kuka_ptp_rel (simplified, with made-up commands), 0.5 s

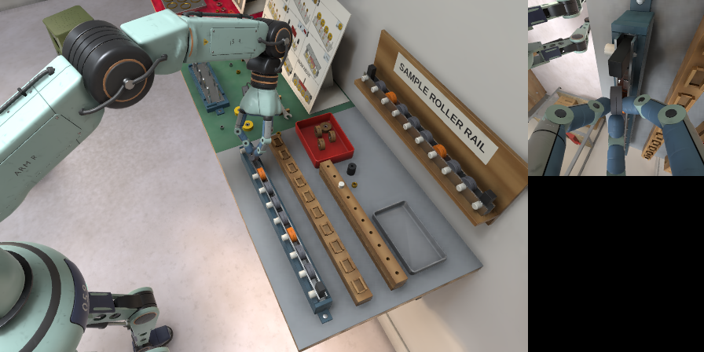R joints -20 57 51 -16 92 52, 532 135 107, -34 -37 -86, 86 -50 -12, 11, tips 0 -13 146, 13 7 146, -10 6 145. Torso joints 272. Base. Camera 363 -402 778, 19 55 -81, 92 -39 -5

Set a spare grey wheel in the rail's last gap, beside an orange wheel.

PTP_REL {A1 0.19, A2 2.02, A3 -2.77, A4 -0.01, A5 1.10, A6 0.53}
GRIP(0.0)
